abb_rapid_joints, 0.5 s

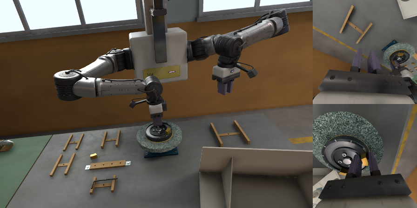R joints 95 32 -100 125 89 -80 7, 388 -78 117, 0 3 -100, -100 6 0, 22. L joints 121 46 -110 116 111 -84 -93, 449 200 260, 0 0 -100, 37 -93 0, 19. Torso joints 279. Base. Camera 1127 -141 627, -87 8 -49, 14 99 -9
T_ROB_R: MoveAbsJ [94.6,31.7,-100.0,125.0,88.9,-80.0,6.7], vmax, fine, tool0;
T_ROB_R: g_MoveTo 21.9;
T_ROB_L: MoveAbsJ [121.5,45.7,-109.9,115.8,110.8,-84.3,-93.1], vmax, fine, tool0;
T_ROB_L: g_MoveTo 18.6;
Set_torso [278.9];
Set_base [0.0,0.0,0.0];

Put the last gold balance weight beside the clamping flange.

T_ROB_R: MoveAbsJ [96.7,32.0,-98.0,125.2,92.1,-81.6,6.4], vmax, fine, tool0;
Set_base [0.0,0.1,0.0];
